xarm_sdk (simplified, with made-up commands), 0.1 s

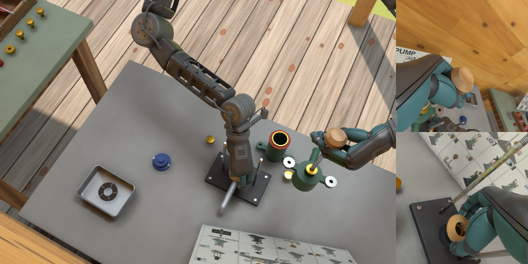R 565 88 62, 5 -9 -99, 87 49 0, 52, tips 14 14 124, 24 80 125, 7 81 125, -10 43 55. L 579 232 435, -18 -93 -32, -97 13 19, 0, tips 15 -54 119, 23 -47 123, 5 -36 117, -10 -44 56. Base. Camera 984 139 1174, -41 -17 -90, -34 94 -3
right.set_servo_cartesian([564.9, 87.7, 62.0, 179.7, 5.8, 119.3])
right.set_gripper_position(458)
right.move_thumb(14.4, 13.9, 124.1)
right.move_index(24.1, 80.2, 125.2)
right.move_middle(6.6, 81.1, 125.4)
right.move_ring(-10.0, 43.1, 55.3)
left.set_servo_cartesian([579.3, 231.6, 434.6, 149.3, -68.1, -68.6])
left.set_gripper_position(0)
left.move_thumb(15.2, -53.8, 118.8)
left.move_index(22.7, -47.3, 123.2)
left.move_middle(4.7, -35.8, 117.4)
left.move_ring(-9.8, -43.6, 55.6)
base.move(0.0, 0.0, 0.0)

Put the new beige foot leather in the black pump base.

right.set_servo_cartesian([565.4, 87.9, 60.1, 179.7, 5.8, 119.3])
right.set_gripper_position(329)
right.move_thumb(15.2, 25.1, 123.5)
right.move_index(23.6, 74.8, 125.5)
right.move_middle(6.5, 74.5, 124.4)
right.move_ring(-9.9, 43.1, 55.2)
left.set_servo_cartesian([579.9, 232.2, 436.3, 150.1, -67.9, -69.3])
left.move_thumb(30.1, -84.3, 95.0)
left.move_index(17.0, -25.0, 109.4)
left.move_middle(3.6, -29.4, 111.7)
left.move_ring(-9.8, -43.5, 55.5)
base.move(0.0, 0.1, 0.0)
